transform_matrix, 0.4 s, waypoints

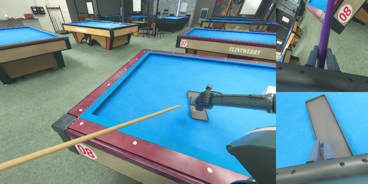R 456 -589 66, 48 -48 -73, -71 -70 0, 10. L 403 548 179, 66 -65 -38, -50 0 -87, 23. Base. Head -24 36. Camera 109 -35 556, 74 -33 -59, -41 -91 0
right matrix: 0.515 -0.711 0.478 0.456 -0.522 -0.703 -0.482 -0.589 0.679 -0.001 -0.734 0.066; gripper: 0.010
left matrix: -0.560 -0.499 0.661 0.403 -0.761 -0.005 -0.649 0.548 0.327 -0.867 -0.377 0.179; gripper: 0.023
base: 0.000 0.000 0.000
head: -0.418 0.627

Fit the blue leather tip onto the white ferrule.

right matrix: 0.515 -0.711 0.478 0.456 -0.523 -0.703 -0.482 -0.590 0.679 -0.001 -0.734 0.075; gripper: 0.000
left matrix: -0.561 -0.496 0.662 0.402 -0.764 0.004 -0.645 0.548 0.317 -0.868 -0.382 0.180; gripper: 0.000
head: -0.416 0.627
